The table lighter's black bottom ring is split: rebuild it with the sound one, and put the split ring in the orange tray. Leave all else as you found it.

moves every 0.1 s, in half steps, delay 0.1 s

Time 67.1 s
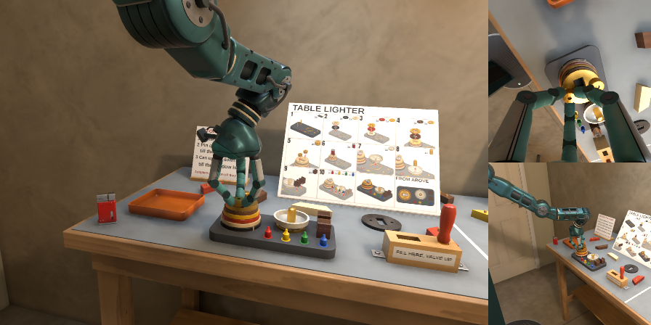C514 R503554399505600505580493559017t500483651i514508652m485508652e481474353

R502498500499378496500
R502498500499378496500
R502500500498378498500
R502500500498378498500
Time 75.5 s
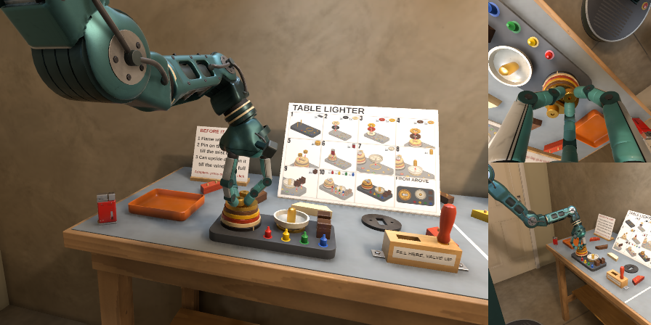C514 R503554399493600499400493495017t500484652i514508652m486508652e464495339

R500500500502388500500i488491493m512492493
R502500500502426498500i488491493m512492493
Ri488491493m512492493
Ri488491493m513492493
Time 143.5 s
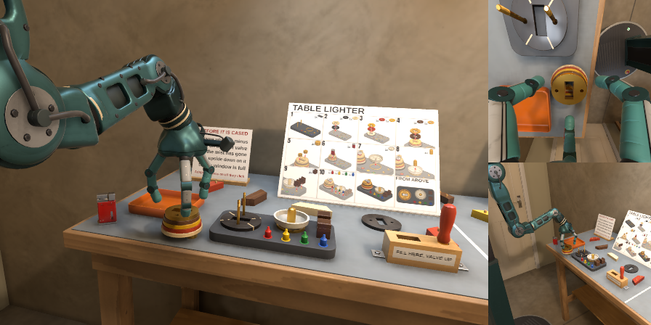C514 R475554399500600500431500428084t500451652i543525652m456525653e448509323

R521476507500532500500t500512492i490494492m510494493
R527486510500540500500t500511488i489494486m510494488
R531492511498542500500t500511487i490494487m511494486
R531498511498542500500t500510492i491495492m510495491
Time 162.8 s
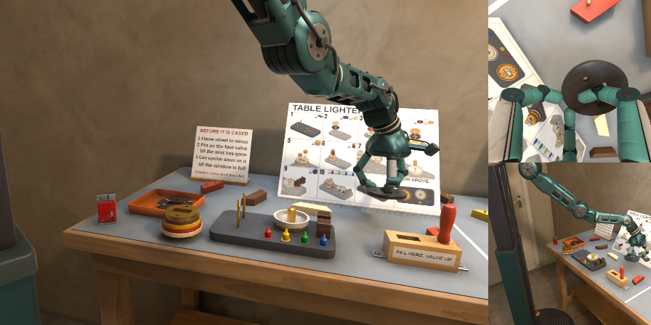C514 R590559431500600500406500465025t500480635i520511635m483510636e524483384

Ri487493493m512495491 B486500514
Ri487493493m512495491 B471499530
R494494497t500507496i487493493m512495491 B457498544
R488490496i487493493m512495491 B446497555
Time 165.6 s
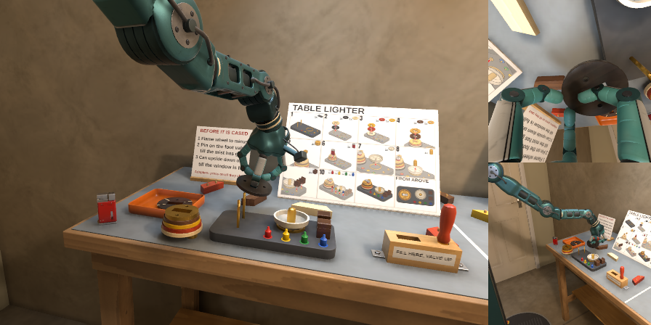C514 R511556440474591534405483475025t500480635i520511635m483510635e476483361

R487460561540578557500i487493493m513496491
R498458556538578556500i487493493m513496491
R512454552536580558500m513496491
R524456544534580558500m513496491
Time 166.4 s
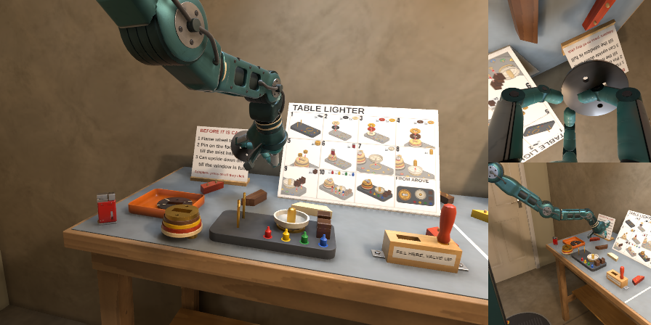C514 R517539459495543590456418537025t500480635i520511635m483510635e477483360

R557480496523580560500m513497491
R556488488521580560500m513497491
R554498480519582562500m513497491
R551506471519582563500m513497491
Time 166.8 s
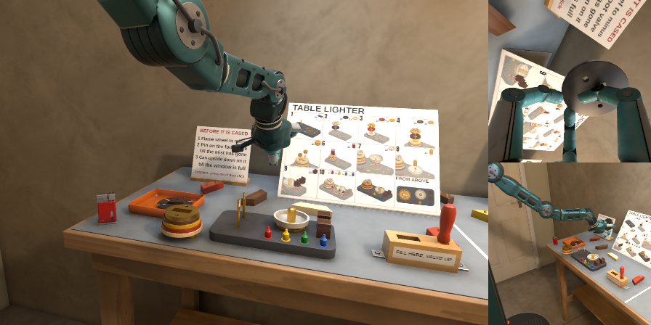C514 R530535458532534589515406531025t500480635i520511635m483510635e478483359

R544514462517582563500m513497491
R535522457513580563500m513497491
R524530451510580566500m513497491
R512534447508578566500m513497491
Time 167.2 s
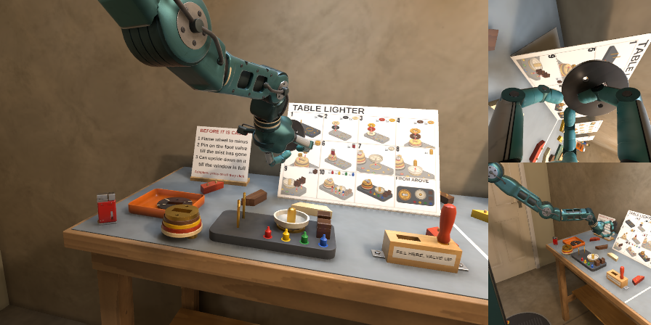C514 R539540448561550562568427492025t500480635i520511635m483510635e479483359

R498538445506578568500m513497491
R482540447504578567500i487493494m513497491
R469538449502578569500i487493494m513497491
R455534451499576571500i487493493m513497491
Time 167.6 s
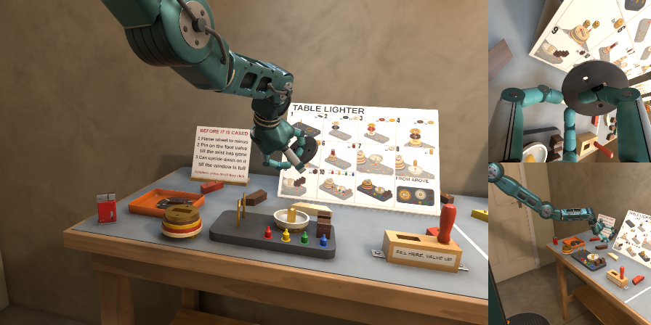C514 R536548436556577530578464448025t500480635i520511635m483510635e480483358

R444528457497576572500i486493493m513497491
R435522462495574572500i486493493m513497491
R428514469494572570500i486493493m513497491
R429506477494562564500i486493493m513497491
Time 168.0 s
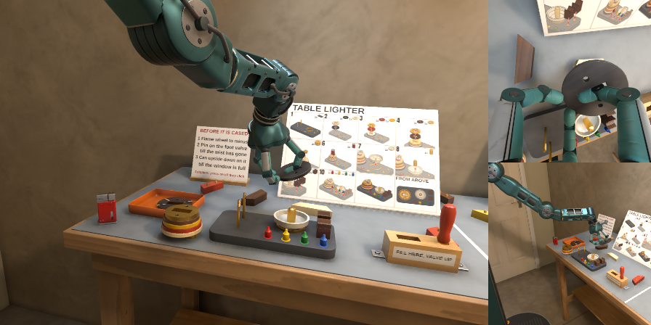C514 R523554428520598507550496414025t500480635i520511635m483510635e481483357

R440500485494548552500i486493493m513497491
R461496492495532534500t500506496i486493493m514498491
R480496497498514516500i486493493m514498491
R494498501499504506500i486493493m514498491
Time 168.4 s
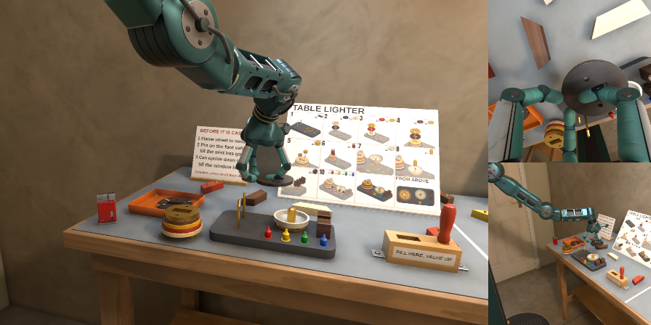C514 R513553426495600502527503404025t500480635i520511635m483510635e481483357

Ri486493493m513498491
Ri486493493m514498491
Ri486493493m514498491
R495500493i486493493m514498491
R481500479i486493493m514498491
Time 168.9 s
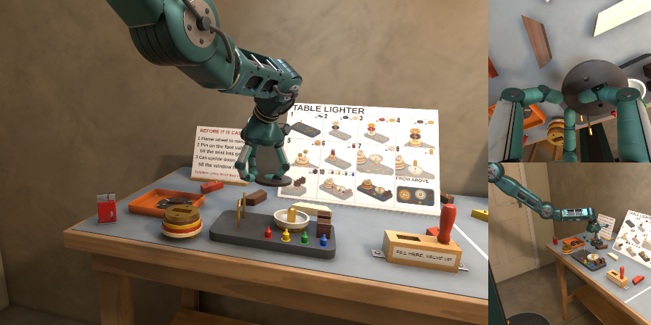C514 R513553426494600502527503404025t500480635i520511635m483510635e481484357

R462502460i486493493m514498491
R442500441i486493493m514498491
R435500432i486493493m514498491
R444500441502500500500i486493493m514498491
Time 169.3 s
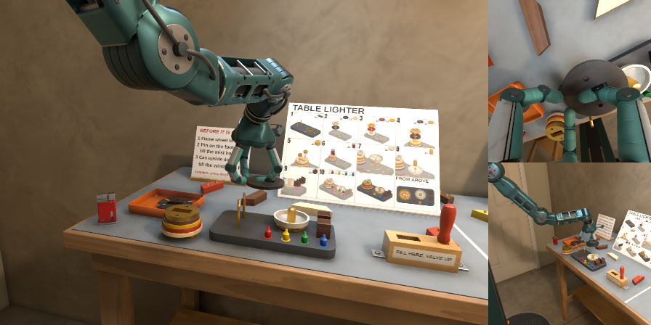C514 R505553417494600502527503404025t500480635i520511635m483510635e471497344

R462500460i486493493m514498492
R478502474i486493493m514498492
R484502483i486493493m514498491
R488502486i486493493m514498491
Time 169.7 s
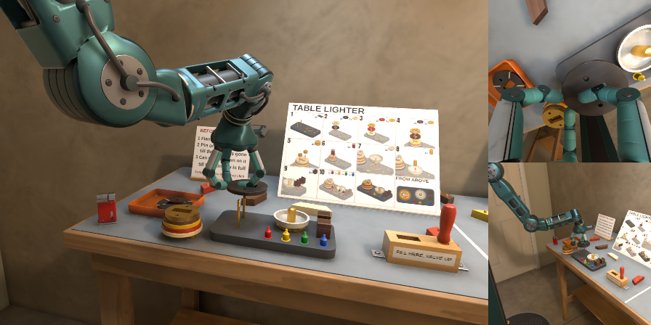C514 R497554409494600503527505404025t500480635i520511635m483510635e465502337

R488506488i486493493m514498491
R493512493i486494493m514498491
R496518497i486494493m514498491
R500520500i486494493m514499491
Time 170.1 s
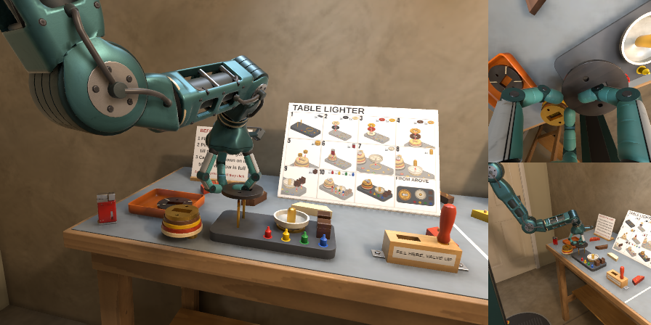C514 R495555407494600503527504404025t500480635i520511635m483510635e464503336

R500524500i486494493m514499491
R500532500i486494493m514499491
R500538500t500505496i486494493m514499491
R500542500i486494493m514499491
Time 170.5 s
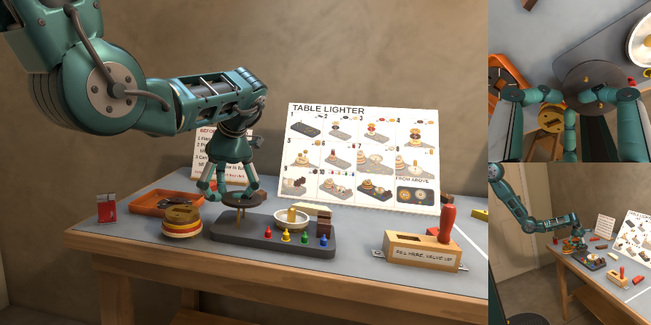C514 R495561407494600502527504404025t500480635i520511635m483510635e464502336

R500542500i486494493m514499492
R500540500i486494493m514499492
R500532500i486494493m514499491
R500518498i486494493m514499491
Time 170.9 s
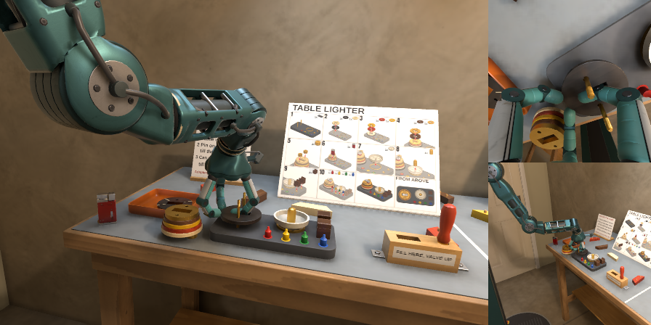C514 R495569407494600502527504404025t500480635i520511635m483510635e464502336

Ri486494493m514499491
Ri486494493m514499491
Ri486494493m514499491
Ri486494493m514499492
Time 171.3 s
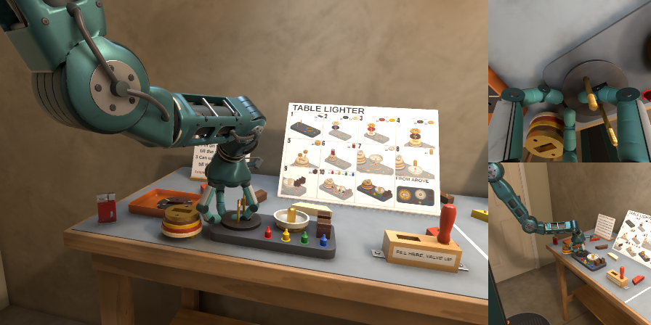C514 R495571407494600503527504404025t500480635i520511635m483510635e464502336

Ri486494493m514499492
Rt500503498i491496496m508499495
Rt500501500i498499500m502500500
Rt500499500i501500500m499500500
Rt500498500m498501500
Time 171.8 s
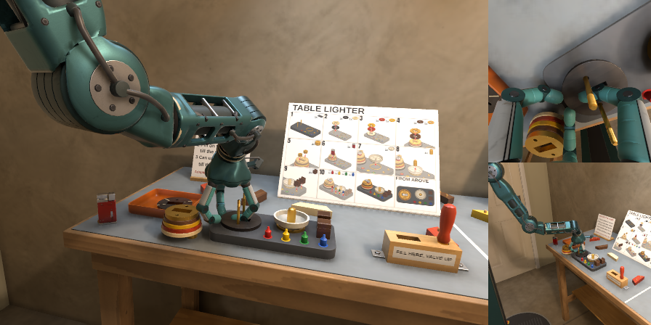C514 R495571407494600503527504404026t500480636i521512636m483510636e464502336

Rt500497500i501501500
Rt500497500i502501500m497501500
Rt500497500i503501500
Rm498501500
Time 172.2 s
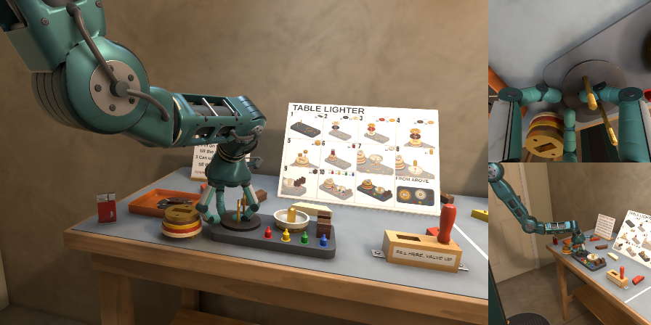C514 R495571407494600503527504404031t500477636i522513636m481511636e464502336

Ri502501500
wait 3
R500494500
R500480500
R500460498t500499500m499501500
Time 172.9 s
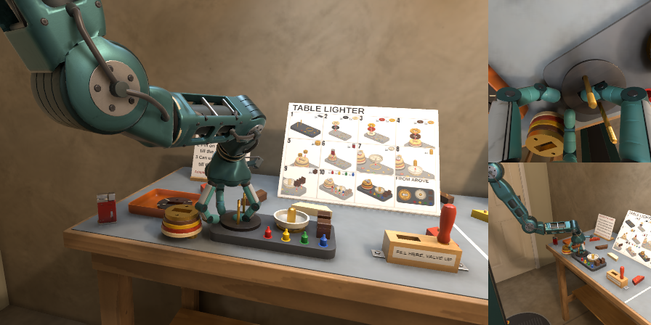C514 R495569407494600503527504404034t500475635i524514635m479512636e464502336

R500440500i498499501
R500434500t500499501
R500444500i499499501m499501501
R498462500
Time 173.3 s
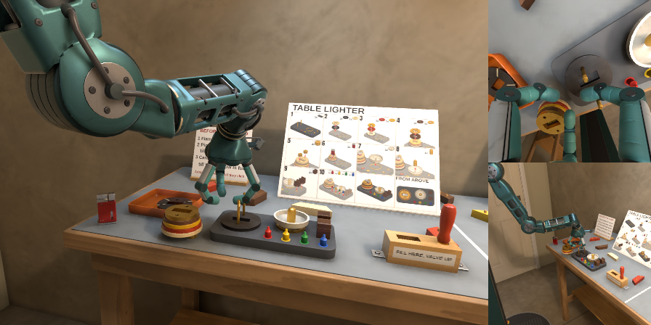C514 R495558406494600503527504404035t500474636i523513636m478513636e463503335

R500482500
hold
R500500500
hold
Rt500498501i501501501m499501501
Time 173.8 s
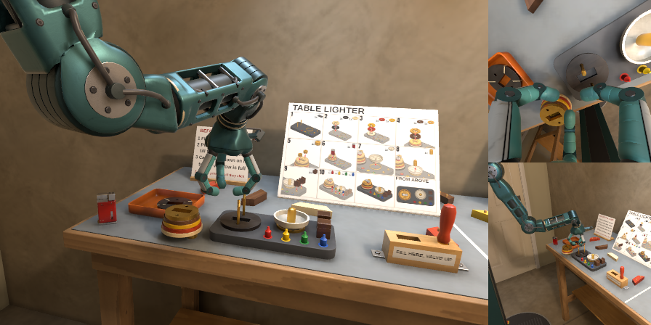C514 R495555406494600503527504404036t500474636i523513637m478513637e463503335

Rt500489509i509505509m490506509
Rt500472516i527515517m473516517
Rt500458515i542524515m458524515
Rt500459507i539522506m461522506
Rt500469500i525515499m475514499
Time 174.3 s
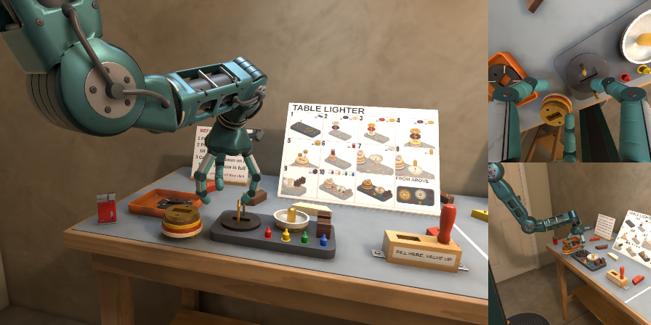C514 R495555406494600503527504404093t500446653i548528654m452528654e463503335

Rt500484498
hold
hold
R504478501501498496500t500509500i496498500m503498500
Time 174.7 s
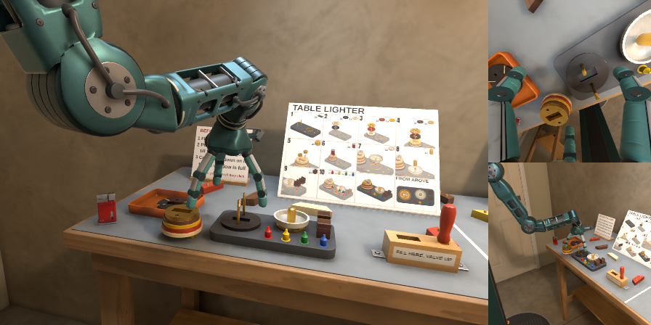C514 R495555406494600503527504404148t500416653i573542653m427542653e463503335

R510458501501490490500t500515500i491495500m508495500
R529448510505468468500t500512500i491495500m509495500
R544452517508446447500t500507499i491495499m509495499
R551462526510432433500t500504499i491495499m509495499
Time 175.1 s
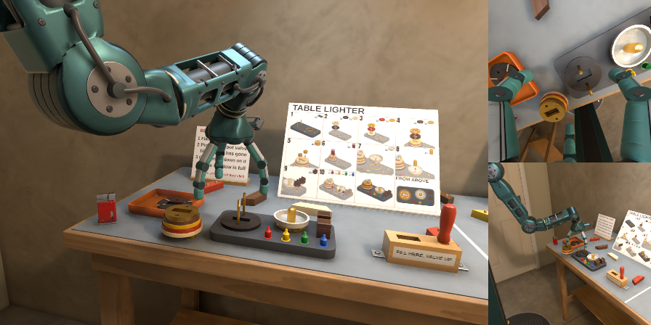C514 R499547408508600505541501409128t500430653i564537653m436537653e463502336

R548472533509428429500t500504500i491495500m509495500
R540472540507426428500t500505500i490494500m510494500
R531466547507424428500t500506500i496497500m509495500
R519460549505422428500t500507500i496498500m504498500
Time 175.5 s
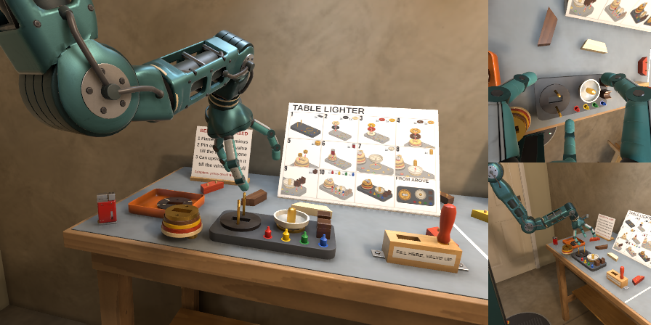C514 R510540415547584526576476440107t500436652i552530653m448530653e461503336

R506458552502422430500t500508500i496498500m503498500
R490458551500420431500t500499501i495497500m504497500
R478458551500420431500t500504500i487493499m513492499
R463462547498420433500t500501500i499500500m501500500
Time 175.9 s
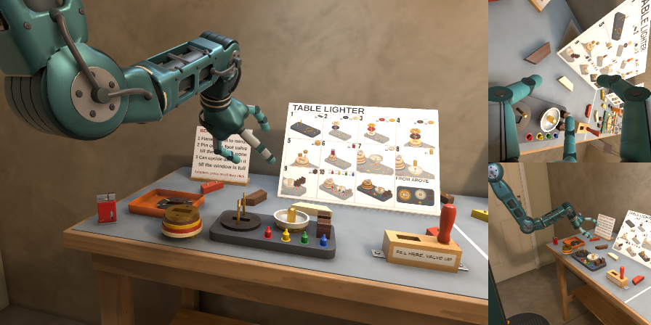C514 R510531427559556558576437484096t500441653i548527653m453527652e458504334

R453464544496420433500t500503500i499499500m501500500
R442472538494418434500t500501500i505503500m494504500
R435478531492418434500
R426486521490418434500t500501500
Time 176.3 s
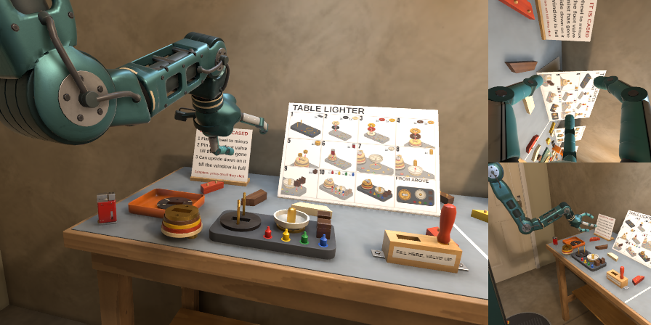C514 R500524436538535586538410520091t500444653i546526652m454526652e455505333

R421496514487418435500
R421508502485420437500
R422514492485418437500
R426524479483418437500
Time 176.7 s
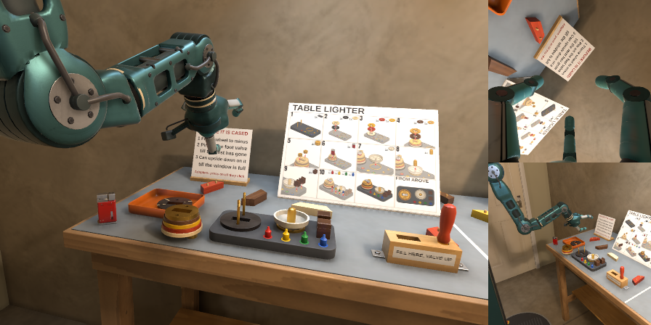C514 R483524438500534594478408534094t500444653i547527652m452527652e453506332

R431530472479418436500
R439536461477420436500
R451538452475420438500
R462542444473420439500
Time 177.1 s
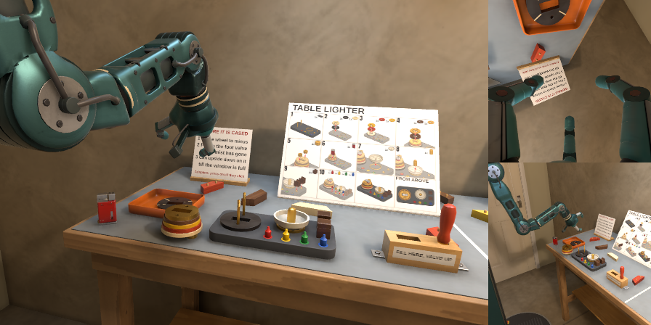C514 R470529433472551581431430520094t500445653i547527652m452528652e451506330

R475542440471420439500
R490542434469420439500
R502538432469422439500
R517532430467422438500
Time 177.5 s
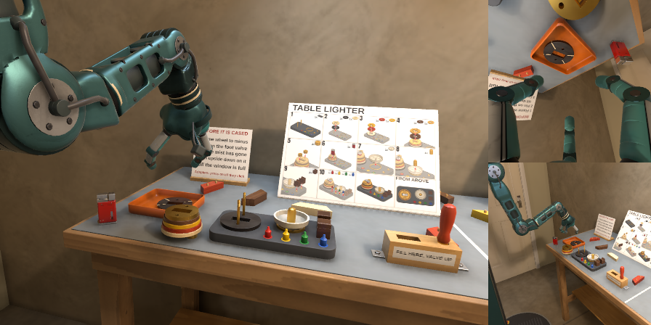C514 R465540417465583543407472478094t500445653i547527652m452528652e449507328

R527532429465424440500
R536542437464430444500
R538556447467440451500
R529558466479460466500
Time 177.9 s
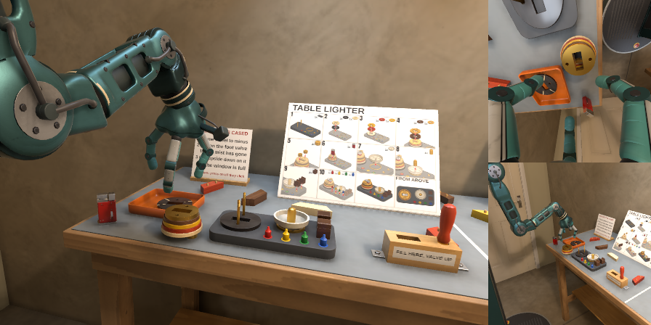C514 R470546404485598512420495440094t500445653i547527652m452528652e448508326

R515550484490480484500
R503530494
hold
hold
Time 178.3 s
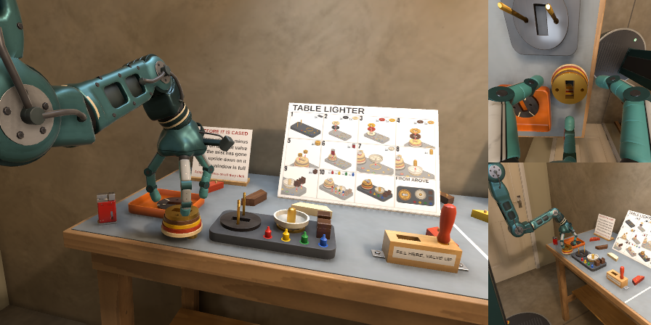C514 R474556399500600500433500426094t500445653i547527652m452528652e446508323

hold
R502514500
R502530500
R502548500500502498500
R500554500
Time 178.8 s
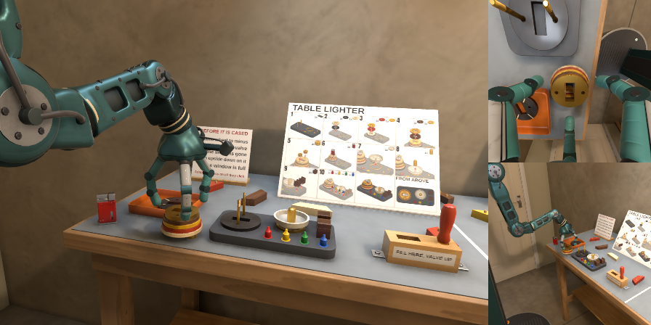C514 R474560399500600500432500426094t500445653i547527652m452528652e446508323

R500548500500500500500
R500534500
R500518500
hold
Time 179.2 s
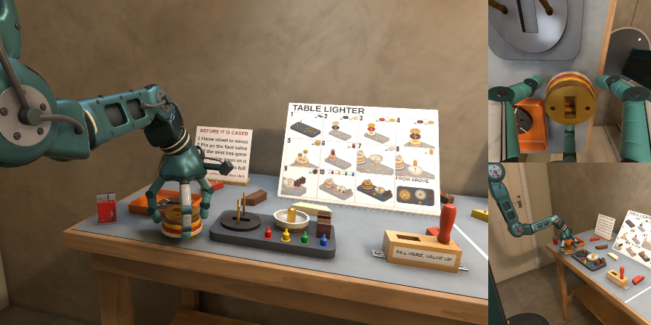C514 R474569399500600500432500427094t500445653i547527652m452528652e446508323

hold
hold
Rt500505499i495497500m505497500
Rt500505499
Rt500505500
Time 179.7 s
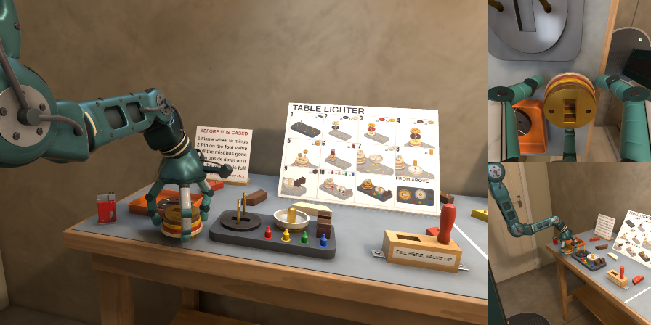C514 R474569399500600500432500427089t500447652i545526652m454526652e446509323

Rt500505500i496497500m504497500
Rt500505500i496498500m504497500
Rt500505500i500500501m500500501
Rt500503500i495497500m505497500
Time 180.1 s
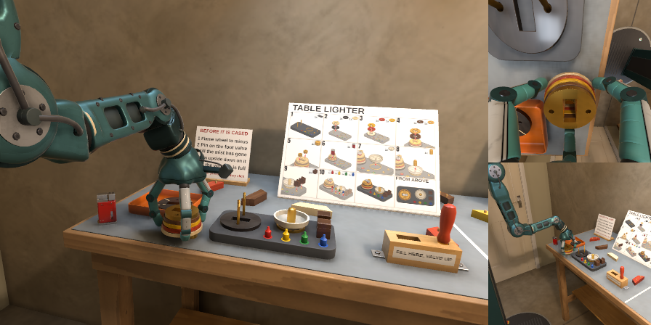C514 R474569399500600500432500427081t500452652i542524653m457525653e446509322

Rt500508499i487493498m513493498
Rt500514497i480489495m520488495
Rt500515497i480489495m520489495
R502492500
R502478500
R517458507
R538440514
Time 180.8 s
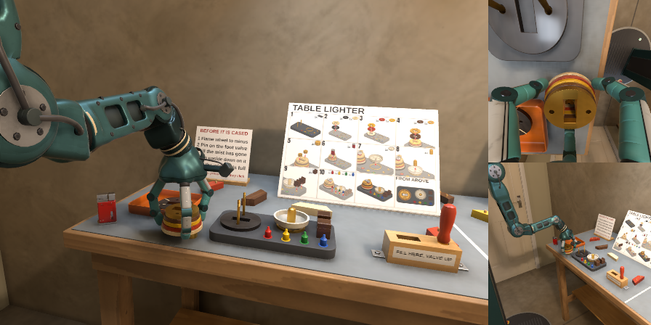C514 R475567399500600500432500427078t500453652i541524652m458524652e447508323

R562430521500502500500
R577432524
R575444523500502500500
R558460517500502500500
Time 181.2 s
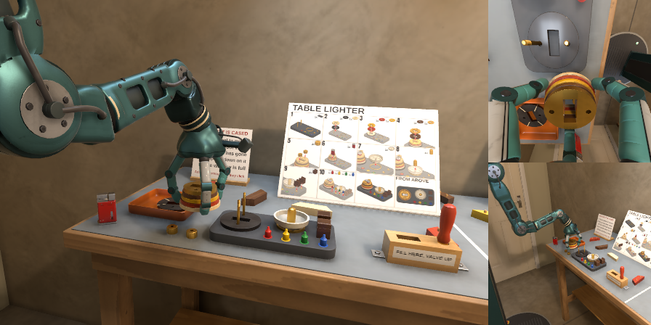C514 R488554404500600500431500427078t500453652i541524652m458524652e452506331

R535476509
hold
R502494500
hold
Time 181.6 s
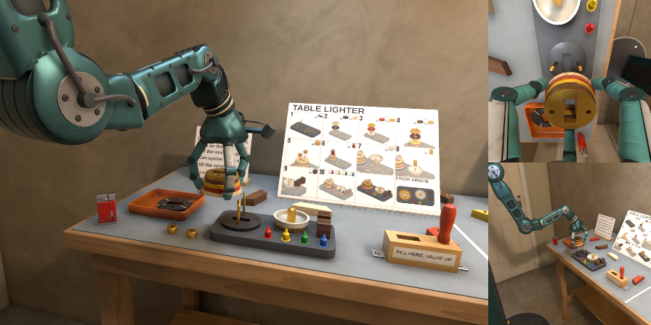C514 R494550405500600500431500428078t500453652i541524652m458524652e455505334

hold
R508498499
R514498498
R518498499
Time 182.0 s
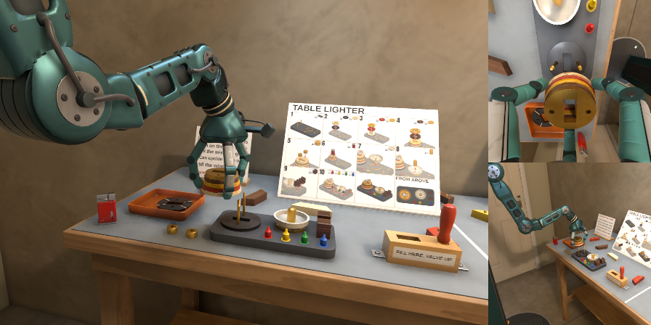C514 R495550405500600500431500428078t500453652i541524652m458524652e455505334

R518498499
R521498497
R521498497
R518498499i480490496m520489496
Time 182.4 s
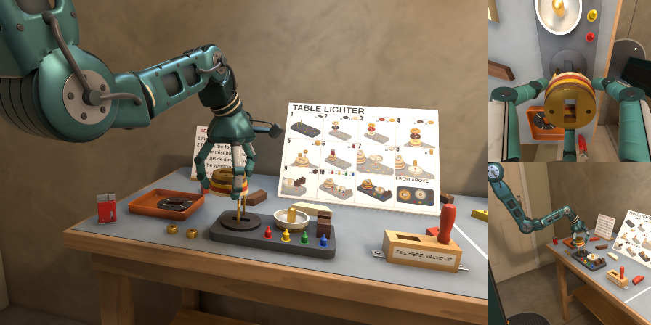C514 R499550405500600500431500428078t500453652i541524652m458524652e457504335

R518498499500502500500i480490496m520489496
R519498497i480490496m520490496
R519498497i480490496m520490496
R514502498i480490496m520490496
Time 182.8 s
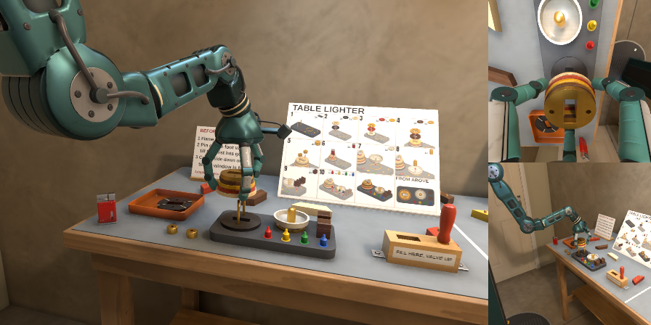C514 R503550405500600500430500428078t500453652i541524652m458524652e459504336

R510508500i480490496m520490496
R504512499i480490496m520490496
R502516498i480490496m520490496
R500516500i480491496m520490496
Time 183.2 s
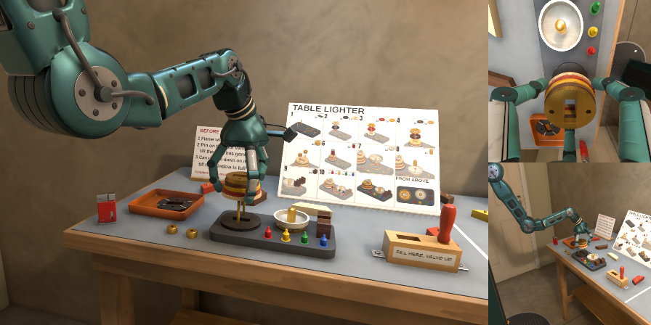C514 R505552405500600500430500428078t500453652i541524652m458524652e459504336

R498518500i480491496m520490496
R498518500i480491496m520490496
R500520500i480491496m520490496
R500528500i480491496m520490496
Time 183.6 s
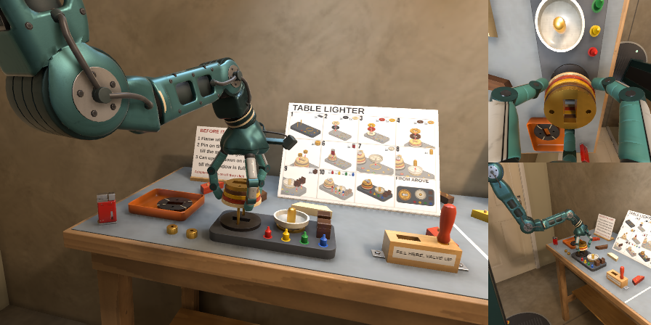C514 R505556405500600500430500428078t500453652i541524652m458524652e459504335

R500534500i480491496m520490496
R498536498i480491496m520490496
R498530498i480491496m520490496
R498518498i480491496m520490496
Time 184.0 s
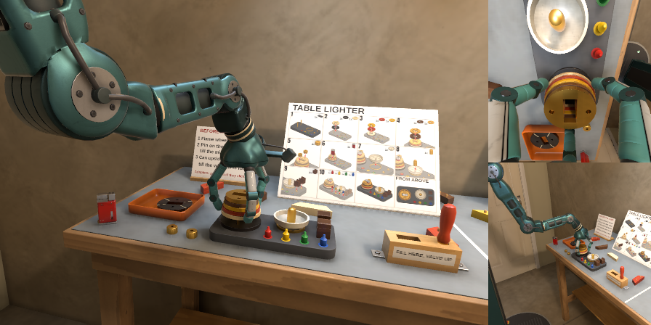C514 R505562405500600500430500428078t500453652i541524652m458524652e459504335

R499506496i480491496m520490496
R498500498i480491496m520490496
R498500498i480491496m520490496
Ri480491496m520490496
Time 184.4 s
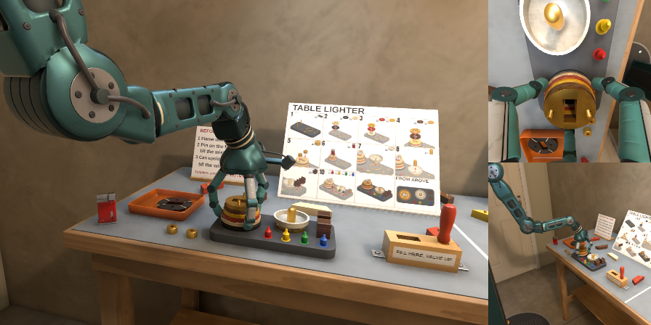C514 R505565404500600500430500428078t500453652i541524652m458524652e459504335

Ri480491496m520490496
Rt500514498i480491496m520490496
Ri480491496m520490496
R498500500t500510498i485493497m515492497
Rt500504499i495498499m505497499
Rt500499500i501500500m499500500
Rt500499500m499501500
Rt500499500i501501500m498501500
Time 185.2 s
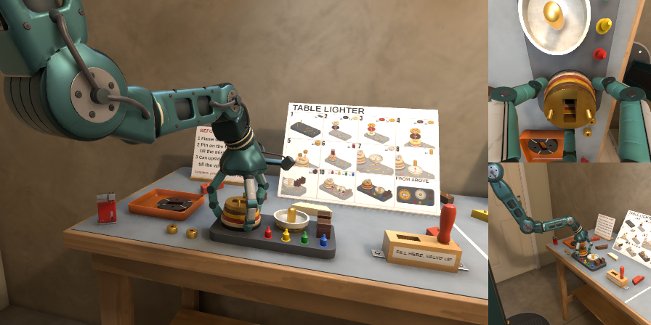C514 R504565404500600500430500428082t500451652i543525652m457525652e459504335

Rt500498500i502501500m498501500
R500500500t500495500i505503500m495503500
Rt500493500m496502500
Rt500496500
hold
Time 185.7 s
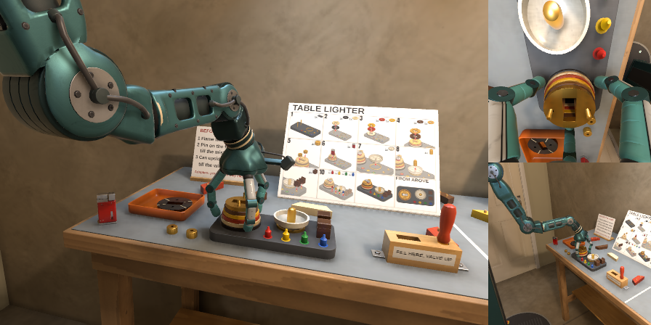C514 R504565404500600500430500428093t500445652i547527653m453527652e459504335

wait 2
R500498500
R500484500
R500468500
R500450500
